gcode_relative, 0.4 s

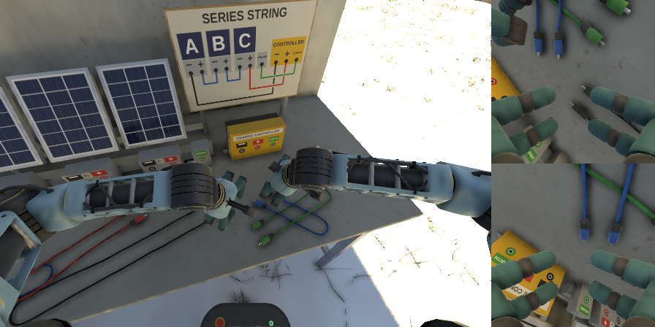R 455 -85 977, 46 17 -87, -78 54 -31, 30, tips 19 -23 109, 19 23 109, -19 23 109, -19 -23 109. L 383 36 985, 36 -23 -90, -81 40 -43, 30, tips 19 23 109, 19 -23 109, -19 -23 109, -19 23 109. Base. Head 0 51. Camera 129 0 1460, 63 0 -77, 0 -100 0

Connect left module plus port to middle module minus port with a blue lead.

T1 G91 G1 X6.4 Y1.1 Z-44.6 A-7.7 B20.4 C-4.9 S29.3
T2 G91 G1 X0.0 Y0.0 Z0.0 A0.0 B0.0 C0.0 S30.0
M100 (base) 0.1 -0.3 0.0
